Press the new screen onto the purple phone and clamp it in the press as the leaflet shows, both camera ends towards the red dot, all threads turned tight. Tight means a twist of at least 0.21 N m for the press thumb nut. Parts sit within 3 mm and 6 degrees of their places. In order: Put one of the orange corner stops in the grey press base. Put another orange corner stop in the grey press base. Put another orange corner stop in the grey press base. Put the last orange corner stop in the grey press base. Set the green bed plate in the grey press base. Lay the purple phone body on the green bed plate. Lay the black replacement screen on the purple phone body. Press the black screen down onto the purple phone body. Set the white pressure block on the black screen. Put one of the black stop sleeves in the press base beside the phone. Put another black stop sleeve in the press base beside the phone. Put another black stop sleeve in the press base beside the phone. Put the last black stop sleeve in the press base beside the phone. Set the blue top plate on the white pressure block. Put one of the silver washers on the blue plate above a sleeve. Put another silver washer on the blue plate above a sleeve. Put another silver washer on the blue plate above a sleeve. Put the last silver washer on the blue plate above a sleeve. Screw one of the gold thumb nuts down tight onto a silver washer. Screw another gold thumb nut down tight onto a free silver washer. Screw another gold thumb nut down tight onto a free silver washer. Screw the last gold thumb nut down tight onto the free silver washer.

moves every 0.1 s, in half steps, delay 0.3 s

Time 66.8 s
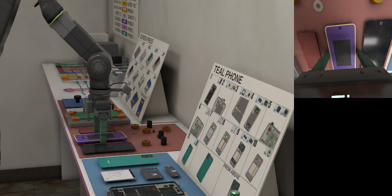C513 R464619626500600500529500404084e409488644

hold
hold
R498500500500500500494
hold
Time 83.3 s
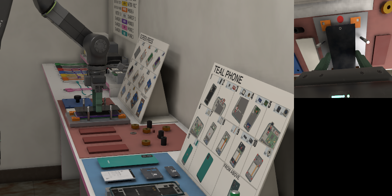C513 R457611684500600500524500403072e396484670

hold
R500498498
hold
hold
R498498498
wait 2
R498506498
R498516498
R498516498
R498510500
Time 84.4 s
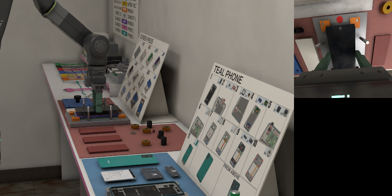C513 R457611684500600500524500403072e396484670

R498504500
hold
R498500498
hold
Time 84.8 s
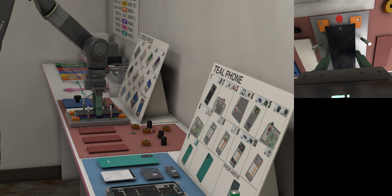C513 R457614684500600500524500403072e398485671

hold
hold
hold
R498500498
hold
hold
R498500498500500500510
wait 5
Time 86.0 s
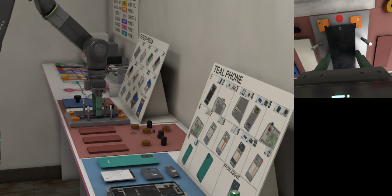C513 R456614684500600500524500403073e398485671

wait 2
R498488500
R498480500500500500468
R498480498
R500488498
hold
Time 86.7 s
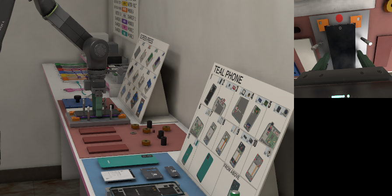C513 R456613684500600500524500403082e396484670

R500500500
R498506500
R498510500
R498510498
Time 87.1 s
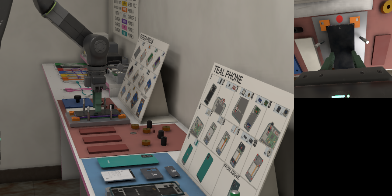C513 R456611684500600500524500403050e396484670

R498508498
R498510498
R498512498
R498518498
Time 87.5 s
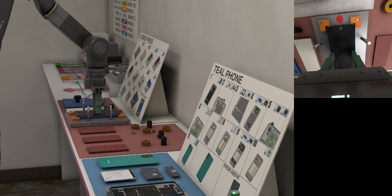C513 R456613684500600500524500403050e397485671

R498522498
R498522498
hold
hold
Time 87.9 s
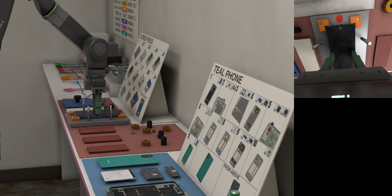C513 R456614684500600500524500403050e398485671

R498504500
R497488507500500500517
R497478531500500500500
R496476560
R486482584
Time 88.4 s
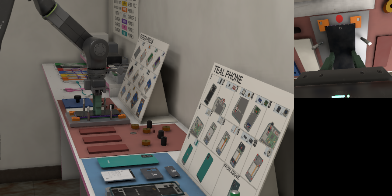C513 R456614684500600500524500403050e397485671

R470490593
R454494585
R445498569
R451498545
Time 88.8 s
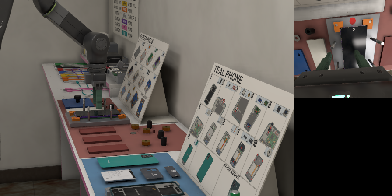C513 R455610698500600500524500403067e393485677

R464498527
R482498511
hold
hold
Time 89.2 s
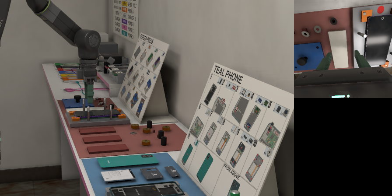C513 R445609711500600499524499403067e387484681

hold
hold
R498516498
R498534500500498500500
R498542500
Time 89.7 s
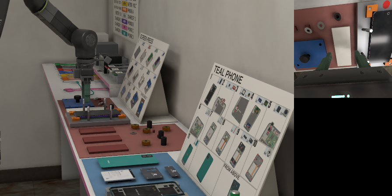C513 R443609712500600500524500403067e387484681

R500540498
R500530498
R500520498
R498510498
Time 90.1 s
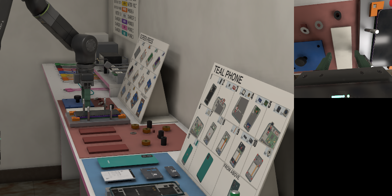C513 R443616713500600500525500403067e391487685

hold
hold
R500498498500500500460
R500498498500500500460
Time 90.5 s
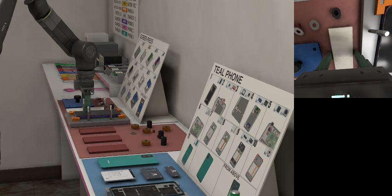C513 R443621713500600500525500403067e393489687

R500498498500500500460
hold
R498498500500500500460
R498498498500500500490
R500498498500500500490
R500498498500500500490
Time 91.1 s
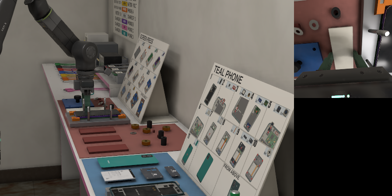C513 R443620713500600500525500403057e393489687

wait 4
R498482498
R498462498
R499436496
R500418490
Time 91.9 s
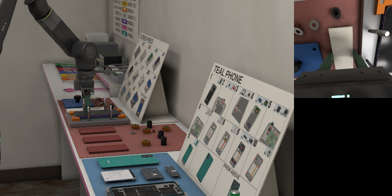C513 R443619712500600500525500403057e392488686

R501414469
R503424449
R513448427
R525472414
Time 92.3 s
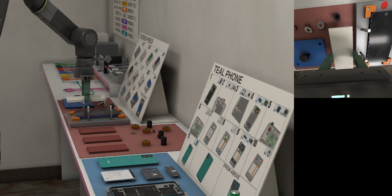C513 R443604710500600500525500403057e384481678

R540498414
R547518423
R544542441
R534554463500500498500
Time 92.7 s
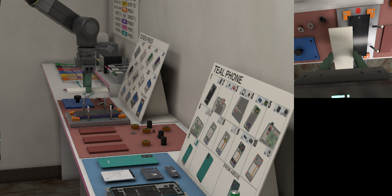C513 R449597693500600500525500403057e383478668

R517550483
R505534493
R500516498
hold
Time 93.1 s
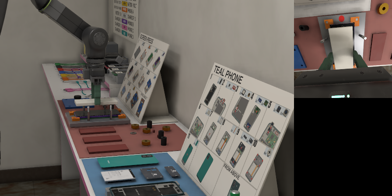C513 R456607684500600500525500403057e393482669

hold
R498498498
R498500498
R498508498
R498514500
R498514500
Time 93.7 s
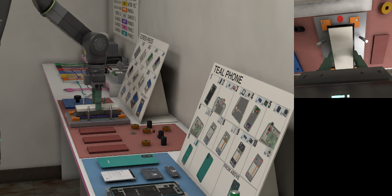C513 R456609684500600500525500403057e394483669

R498510500
R498506498
hold
R500500498
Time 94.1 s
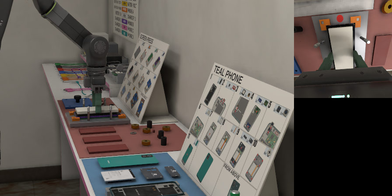C513 R456612684500600500525500403057e396484670

hold
R500500498500500500510
hold
hold
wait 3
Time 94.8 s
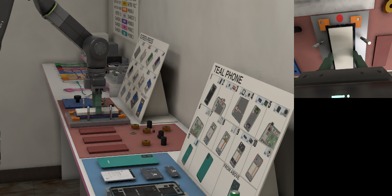C513 R456613684500600500525500403057e397485670

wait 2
R498482500
R497462505500500500460
R496448525
R499444549
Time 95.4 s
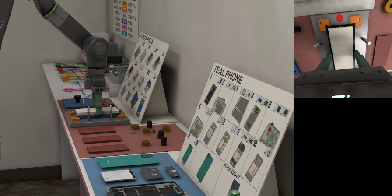C513 R456612684500600500525500403067e396484670

R505456574
R512472589
R523488595
R531496594
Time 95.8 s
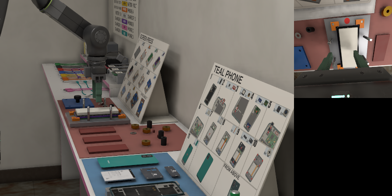C513 R457601694500600500525500403040e390482671

R537510583
R539520568
R528526542
R512526520
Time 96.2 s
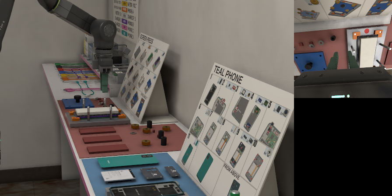C513 R463600714499600499525500403027e396488681

R503514506
R500504500
hold
hold
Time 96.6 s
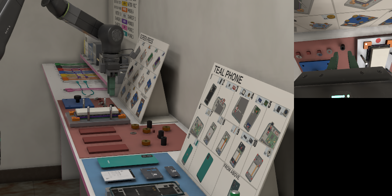C513 R467606720499600500525500403027e400492687

hold
hold
R500498498
R499498496
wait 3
R500516500
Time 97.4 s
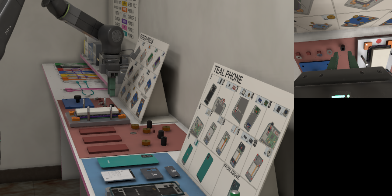C513 R467606720500600500525500403027e400492686

R500534500
R500544498
R500542498
R498534498
R498522498
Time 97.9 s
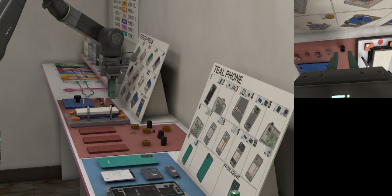C513 R468611720500600500525500403027e403495688

R498510498
hold
hold
R500498498500500498473
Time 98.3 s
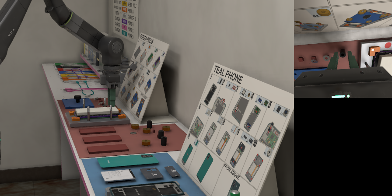C513 R467617720500600500525500403027e405497690

hold
hold
hold
hold
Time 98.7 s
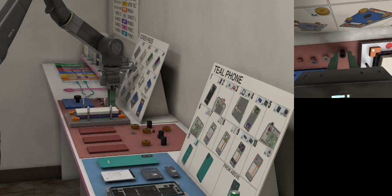C513 R468618720500600500525500403027e405497690

hold
hold
hold
R498482498
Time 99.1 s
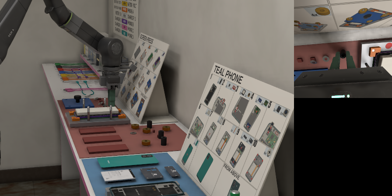C513 R468618720500600500525500403017e405497690

R499462496
R499442482
R501432461
R501438437
R502452418
R504466406
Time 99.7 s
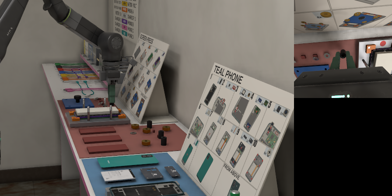C513 R468609717501600500525500403017e400492685

R503476402
R503484402
R503490402500500500500
R504494408
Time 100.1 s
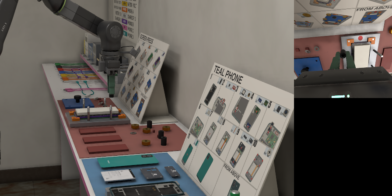C513 R468599699500600500525500403017e397485673

R502496418
R501496439
R499498462
R499498482
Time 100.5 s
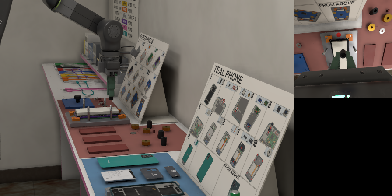C513 R469597679500600501525500403017e396483664

hold
hold
hold
hold
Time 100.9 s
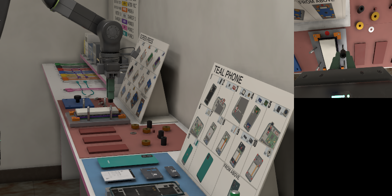C513 R469597672500600500525500403017e396482662

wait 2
R498500500
hold
R498498500
hold
R498500500
R498506500
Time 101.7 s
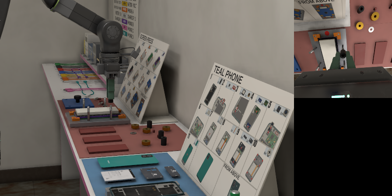C513 R469597672500600500525500403017e396482662

R498512500
R498512498
R498512498
R498520498
R498532500
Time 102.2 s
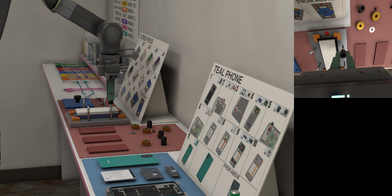C513 R469599672500600500525500403017e397483663

R498544500
R500550500
R500542498
R498528498
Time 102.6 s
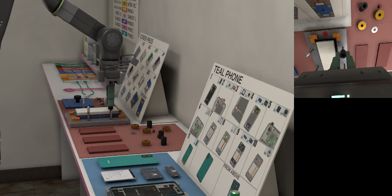C513 R469606672500600500525500403017e401485664

R496512499
R498502500
hold
hold
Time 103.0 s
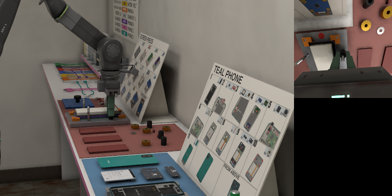C513 R469613672500600500525500403017e405488666

R498500500500500500510
R498500500500500500508
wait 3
R500498498
hold
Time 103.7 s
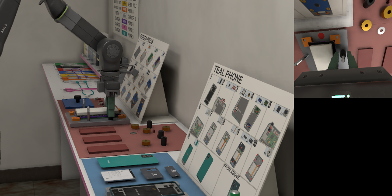C513 R469613672500600500525500403025e405488666

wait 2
R498478500
R498454500
R498434498
R503430495500500500503
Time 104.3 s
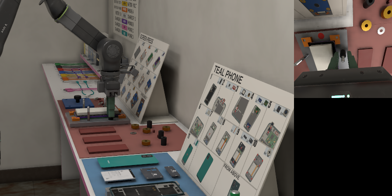C513 R469613672500600500525500403025e404487665

R524448477
R549472455
R568490437
R579494429
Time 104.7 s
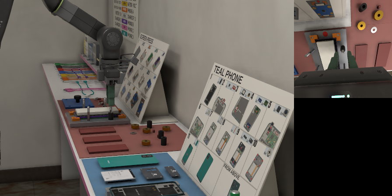C513 R470599671501600500525500403025e398484662

R582500424
R584502424
R582506426
R580510427
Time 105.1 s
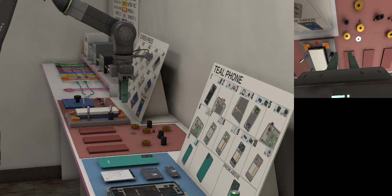C513 R486597658500600500525500403028e409489657

R577518429
R568524439
R548528459
R524528477
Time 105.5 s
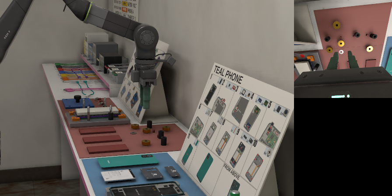C513 R504599641500600500525500403028e423500650

R507516493
R500504498
hold
hold
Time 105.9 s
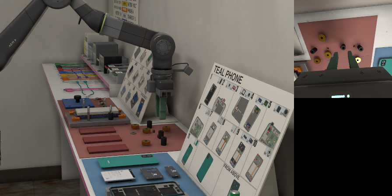C513 R513605633500600500525500403028e430507647

R498516502
R496536503
R496546503
R498542502
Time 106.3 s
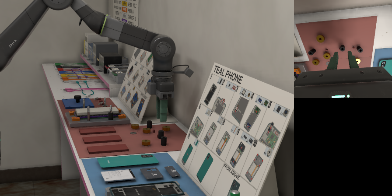C513 R513607633500600500525500403028e431507647

R498534500
R498520500
R498508500
hold
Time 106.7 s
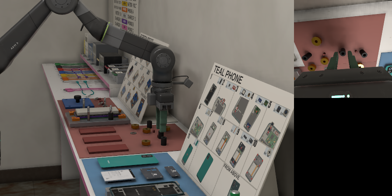C513 R513616633500600500525500403028e434511647

hold
R498498500500500500473
hold
hold
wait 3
